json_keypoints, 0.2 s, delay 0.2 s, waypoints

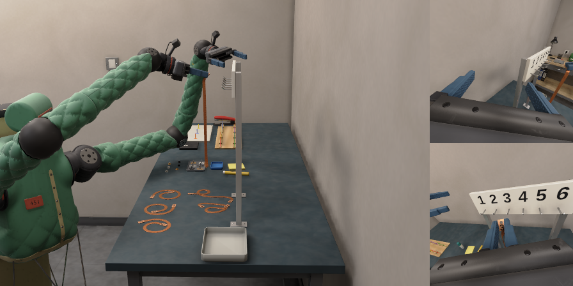R 611 430 532, 55 78 -29, 82 -58 0, 13. L 539 708 548, 97 -22 -15, -24 -95 -19, 110. Camera 1743 -919 790, -60 75 -28, 78 62 -2
{"right": {"points": [543.9, 336.7, 566.8, 597.0, 439.9, 532.0, 624.0, 420.7, 532.1]}, "left": {"points": [423.2, 734.0, 566.1, 523.3, 646.2, 535.9, 554.7, 769.9, 560.7]}}

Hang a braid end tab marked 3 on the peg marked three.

{"right": {"points": [557.4, 346.5, 576.3, 615.5, 447.8, 546.7, 632.3, 436.1, 546.6]}, "left": {"points": [422.8, 733.8, 566.0, 522.9, 646.1, 535.8, 554.3, 769.7, 560.8]}}
